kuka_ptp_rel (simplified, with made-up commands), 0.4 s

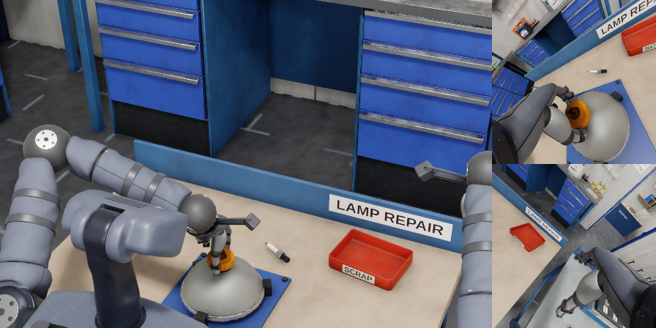R joints 7 110 21 89 108 -80 7, 451 -499 320, 0 0 -100, 100 0 0, 96, tips 15 -12 123, 21 106 124, 4 106 125, -13 107 122, -28 104 102. L joints 122 15 -108 115 80 -81 111, 464 0 121, 0 0 -100, -98 -19 0, 61, tips 15 -9 124, 24 -85 125, 6 -85 125, -10 -41 66, -21 -40 59. Torso joints 544. Camera -762 -521 1251, 78 29 -56, 33 -94 -3

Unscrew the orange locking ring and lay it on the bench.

R: PTP_REL {A1 0.04, A2 -0.11, A3 -0.06, A4 0.03, A5 -0.08, A6 0.01, A7 -0.02}
L: PTP_REL {A1 -4.47, A2 14.23, A3 1.26, A4 2.87, A5 -0.75, A6 24.69, A7 -47.56}
L: GRIP(61.2)
L: SET_ring({ring_x 0.0, ring_y 1.0, ring_z 0.1})
L: SET_little({little_x 0.7, little_y 0.6, little_z 0.9})
